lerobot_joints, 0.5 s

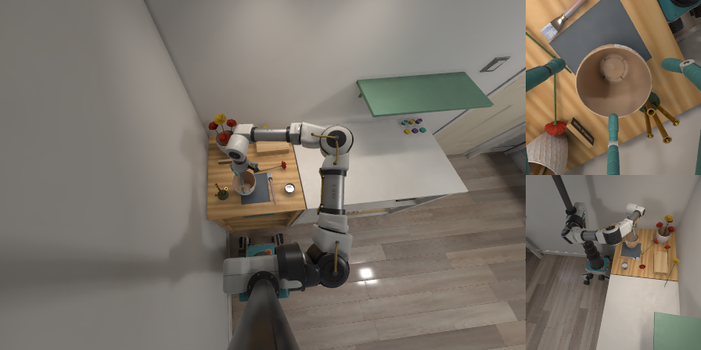R joints 113 15 -111 95 -70 74 135, 461 64 985, 0 0 -100, -46 89 0, 119, tips 0 -77 200, 67 39 200, -37 21 200. Torso joints 350. Base. Camera 71 -9 1853, 42 -3 -91, -8 -100 0
{"j1.pos": 113.3, "j2.pos": 15.2, "j3.pos": -111.0, "j4.pos": 94.7, "j5.pos": -70.5, "j6.pos": 74.0, "j7.pos": 135.5, "grip.pos": 68, "thumb_x.pos": 0.0, "thumb_y.pos": -77.5, "thumb_z.pos": 199.9, "index_x.pos": 67.4, "index_y.pos": 39.2, "index_z.pos": 199.8, "middle_x.pos": -36.6, "middle_y.pos": 21.1, "middle_z.pos": 199.6, "t1.pos": 350.0, "forward.pos": 0.0, "left.pos": 0.0, "turn_left.pos": 0.0}

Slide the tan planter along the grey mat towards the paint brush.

{"j1.pos": 111.5, "j2.pos": 14.0, "j3.pos": -111.4, "j4.pos": 93.4, "j5.pos": -71.7, "j6.pos": 73.1, "j7.pos": 133.0, "grip.pos": 52, "thumb_x.pos": 0.0, "thumb_y.pos": -55.1, "thumb_z.pos": 199.8, "index_x.pos": 47.4, "index_y.pos": 27.2, "index_z.pos": 199.7, "middle_x.pos": -36.6, "middle_y.pos": 21.4, "middle_z.pos": 200.0, "t1.pos": 349.9, "forward.pos": 0.0, "left.pos": -0.1, "turn_left.pos": 0.0}
